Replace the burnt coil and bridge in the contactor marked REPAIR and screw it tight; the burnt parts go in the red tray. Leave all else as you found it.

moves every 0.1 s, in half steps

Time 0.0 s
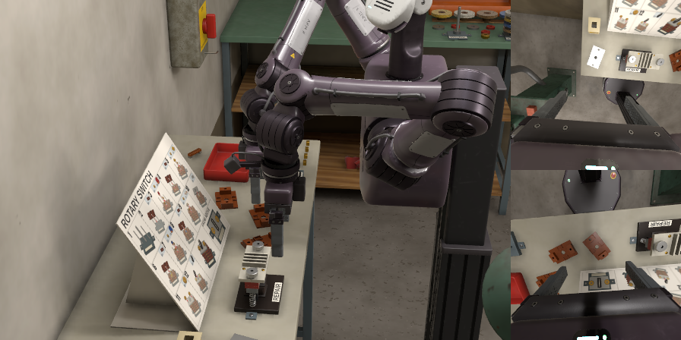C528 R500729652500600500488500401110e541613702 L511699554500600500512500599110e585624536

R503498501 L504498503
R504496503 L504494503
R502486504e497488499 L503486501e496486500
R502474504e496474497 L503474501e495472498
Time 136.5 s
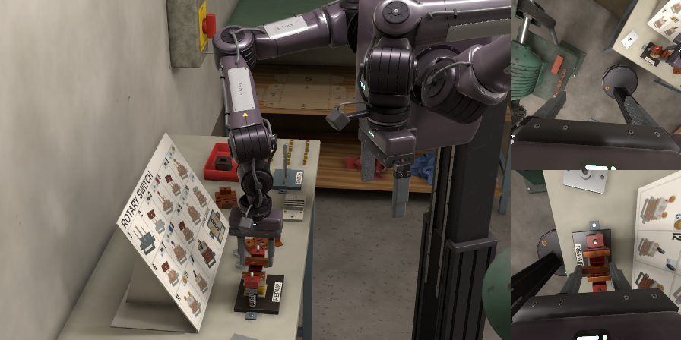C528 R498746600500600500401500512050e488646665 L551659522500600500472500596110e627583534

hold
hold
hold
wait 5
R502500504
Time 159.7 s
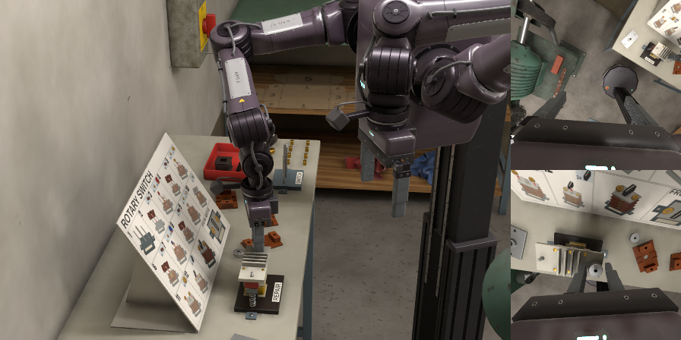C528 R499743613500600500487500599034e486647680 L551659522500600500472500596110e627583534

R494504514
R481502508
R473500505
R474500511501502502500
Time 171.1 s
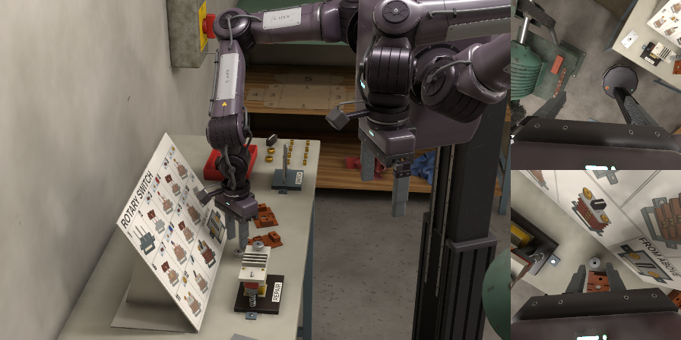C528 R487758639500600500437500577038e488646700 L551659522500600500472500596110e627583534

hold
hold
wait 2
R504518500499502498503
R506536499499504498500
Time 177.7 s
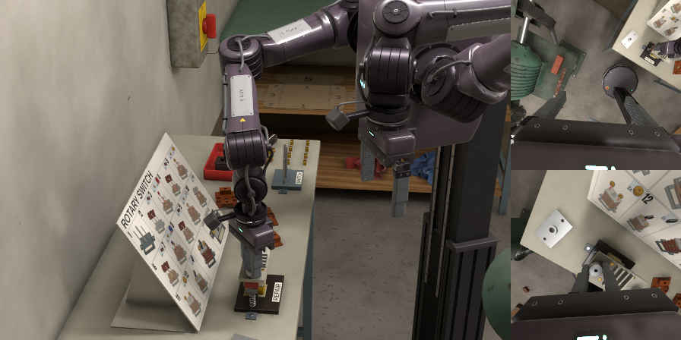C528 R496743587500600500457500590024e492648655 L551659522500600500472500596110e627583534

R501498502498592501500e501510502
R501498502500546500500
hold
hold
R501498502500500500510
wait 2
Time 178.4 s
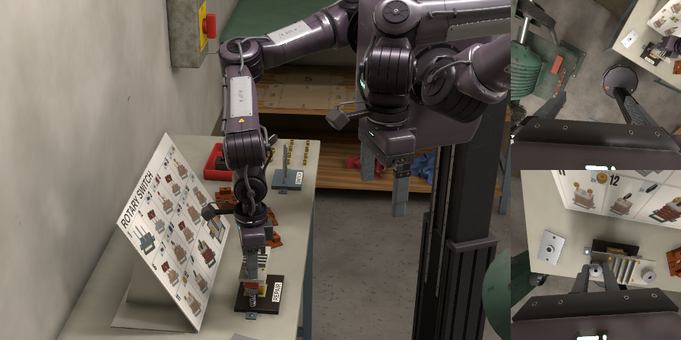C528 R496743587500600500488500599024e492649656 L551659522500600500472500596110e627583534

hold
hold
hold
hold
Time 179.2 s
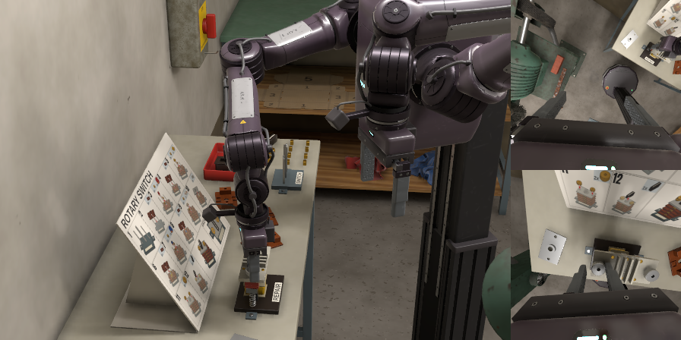C528 R498743586500600501487499599035e493649654 L551659522500600500472500596110e627583534

R529500496
R526498489
R520498474
R512498462
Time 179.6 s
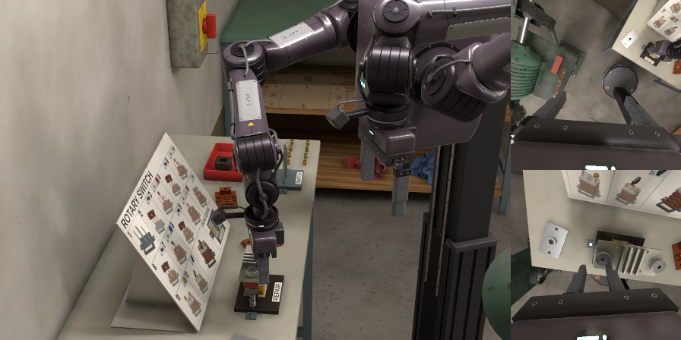C528 R502744583500600501488499599035e494650652 L552659522500600500472500596110e627583534

R496498463
R487498480
R465498489
R446498497
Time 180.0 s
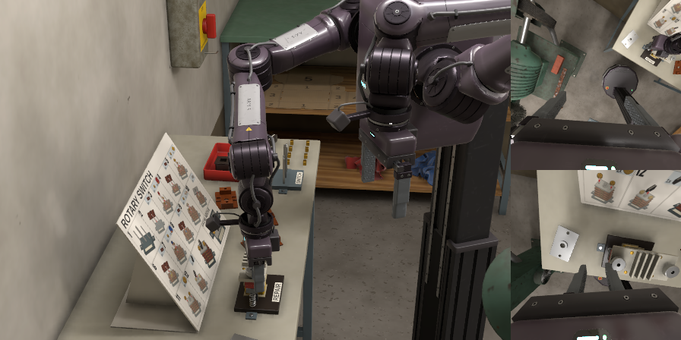C528 R497744577501600501487500599034e497650647 L551659521500600500472500596110e627583534

R452498508
R474498516
R487498532
R495498541
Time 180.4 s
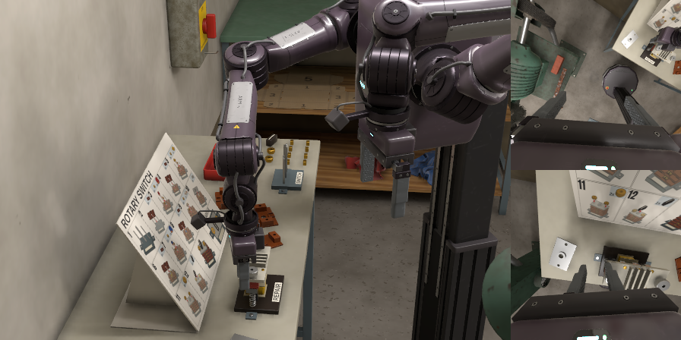C528 R491744580500600500487500599034e495649649 L551659521500600500472500596110e627583534

R505498538
R514498526
R538498516
R557500508
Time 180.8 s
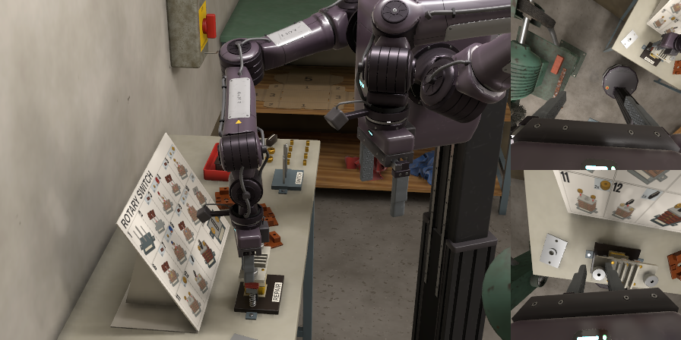C528 R496743586500600500487500599035e493649654 L551659522500600500472500596110e627583534

R552500499
R533498489
R518498474
R510498463497500499500
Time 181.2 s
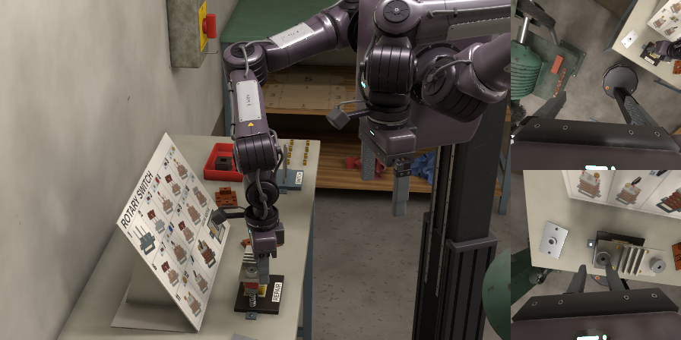C528 R502744583500600501487499599035e494650652 L552659522500600500472500596110e627583534

R497498465
R488498477
R464498488
R445498495
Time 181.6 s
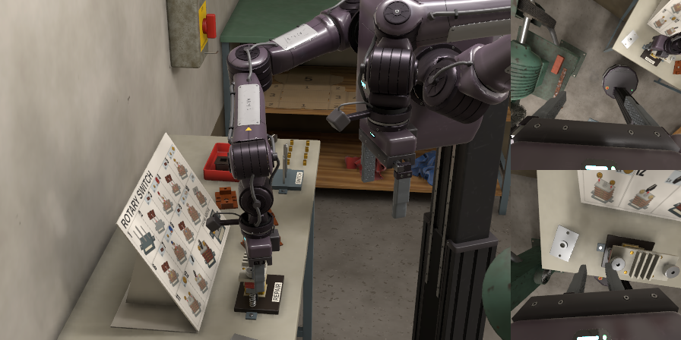C528 R498744577501600500487500599034e497650647 L552659521500600500472500596110e627583534

R452498508
R470498516
R486498530
R496498539
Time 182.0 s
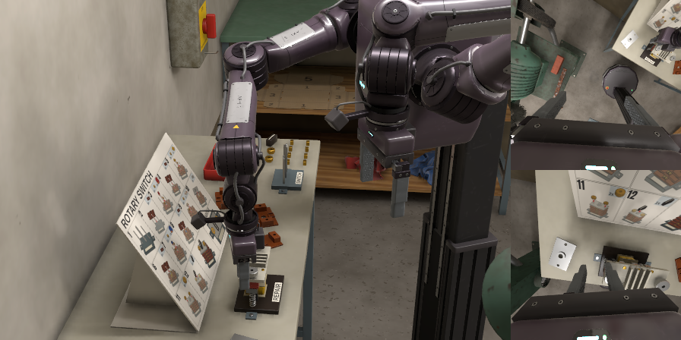C528 R491744581500600500487500599034e495649649 L551659522500600500472500596110e627583534

R505498536
R516498526
R537498514e497496506
R555498509
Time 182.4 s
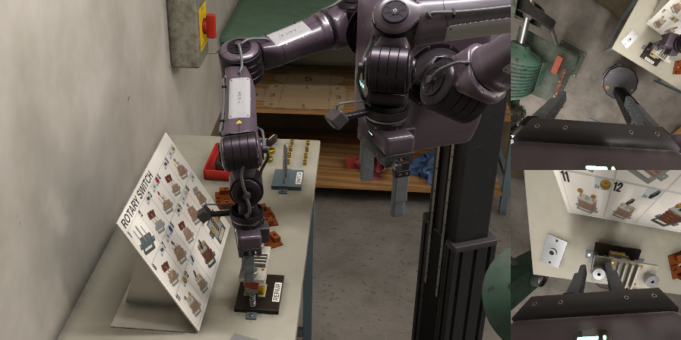C528 R496744586500600500487500599035e493649654 L551659522500600500472500596110e627583534

R550498500
R531498490
R518498474
R509498461
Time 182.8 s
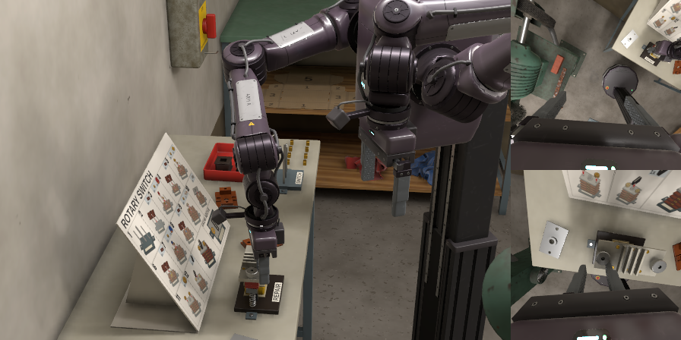C528 R502744583500600500487500599035e494650652 L552659522500600500472500596110e627583534

R498498462
R488498477
R464498488
R444498493
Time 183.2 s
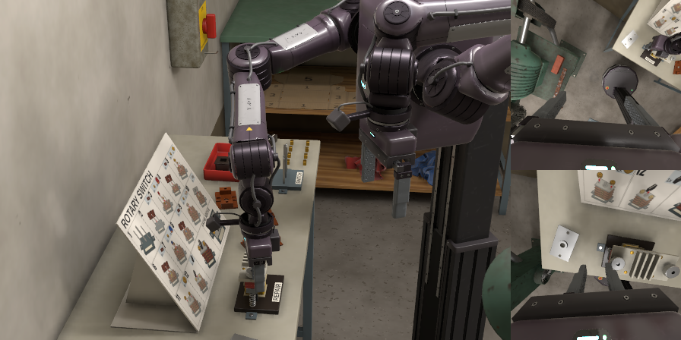C528 R498744577501600500487500599034e497650647 L552659521500600500472500596110e627583534

R449498507
R470498516
R485498531
R495498541
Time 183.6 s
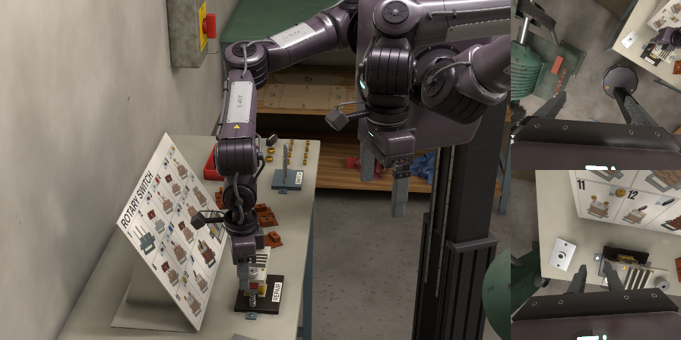C528 R491744580500600500487500599034e495649649 L551659522500600500472500596110e627583534

R503496539
R513498529
R526500523
R529502516500496500500
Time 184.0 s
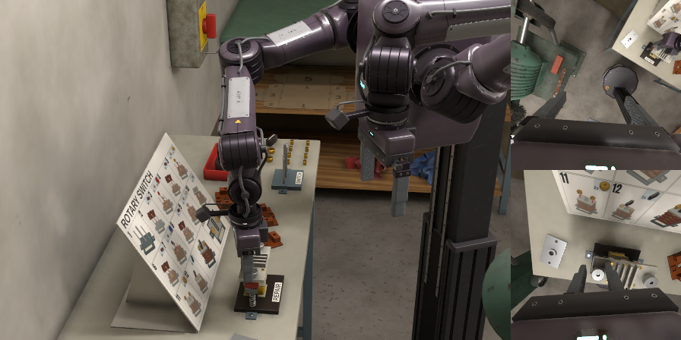C528 R494744586500600500487500599034e492649655 L551659522500600500472500596110e627583534

R520502512500460500500
R508500507500416500500
R501498502500396500500
R501500502500394500500
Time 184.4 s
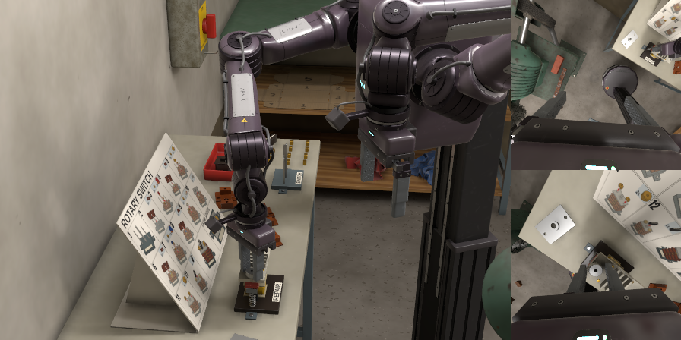C528 R496744587500600500432500573034e492645655 L551659522500600500472500596110e627583534

R501498502500392500500e504464482
R501498502500392500500
R502498504498392501500
R504498503498398501500
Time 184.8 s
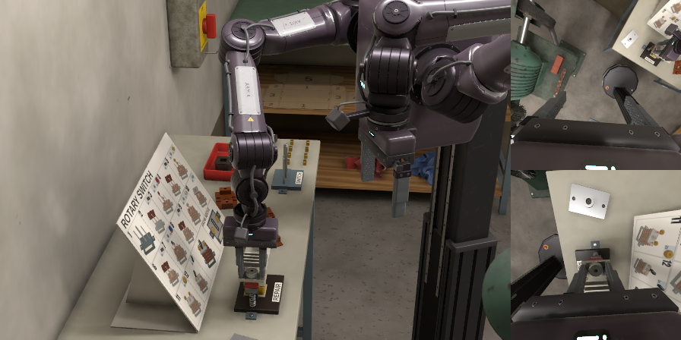C528 R496744587500600500400500500034e493638652 L551659522500600500472500596110e627583534

R501498502500434500500
R502498504500476500500
hold
hold
R501498502500500500466
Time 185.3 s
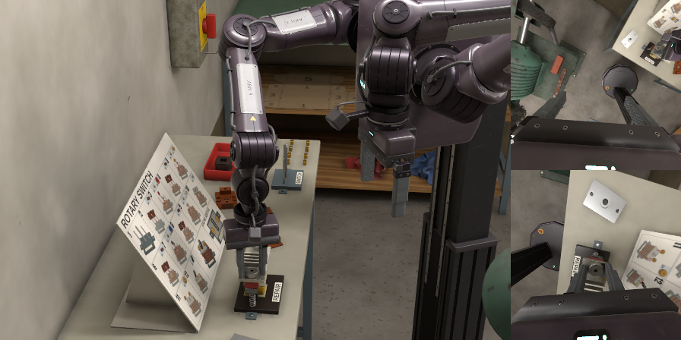C528 R496744587500600500402500480034e493635650 L551659522500600500472500596110e627583534

hold
hold
hold
R502500504
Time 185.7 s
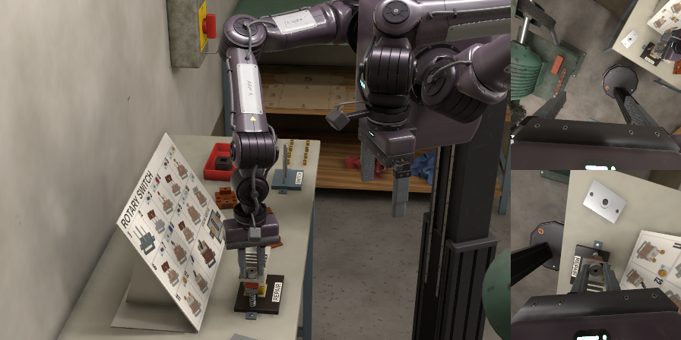C528 R496744587500600500402500480024e493635650 L551659522500600500472500596110e627583534

hold
R501500502500506500500
R501500502500540500500
R501500502500578500500
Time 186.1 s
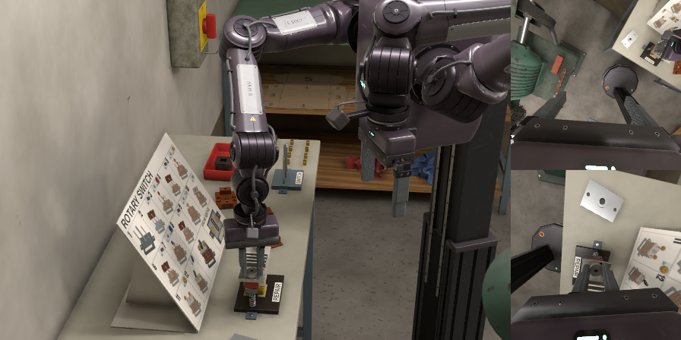C528 R496744587500600500400500493023e493636651 L551659522500600500472500596110e627583534

R501500502500598500500
R502500504500602500500
R502498504500492500500
hold
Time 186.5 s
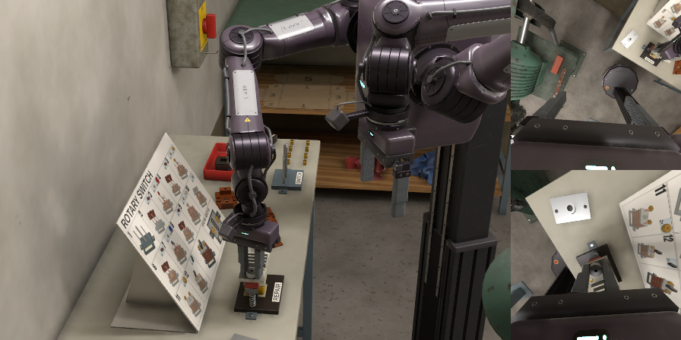C528 R496744587500600500406500534023e492641652 L551659522500600500472500596110e627583534

hold
hold
hold
R501498502498536501500
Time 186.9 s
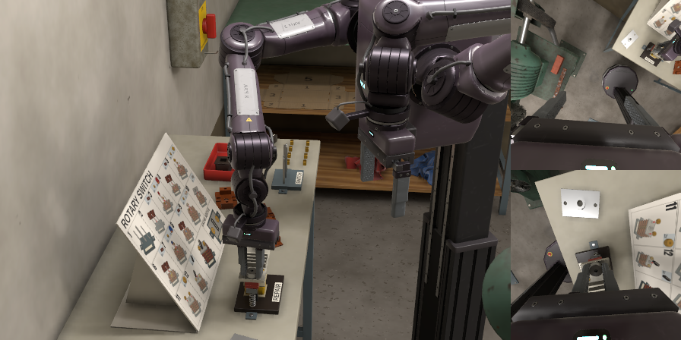C528 R496744587500600500404500528023e492640652 L551659522500600500472500596110e627583534

R501498502498574501500
R501498502498592501500
R501498502500596500500
R502498504499598498500
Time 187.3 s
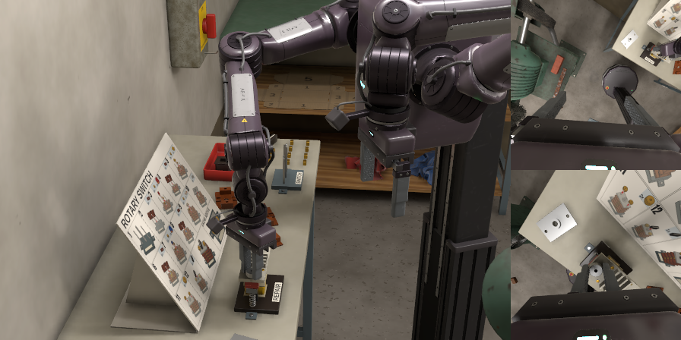C528 R496744587500600500442500582026e492645654 L551659522500600500472500596110e627583534

R502500504500590500500
R502500504500556500500
hold
hold
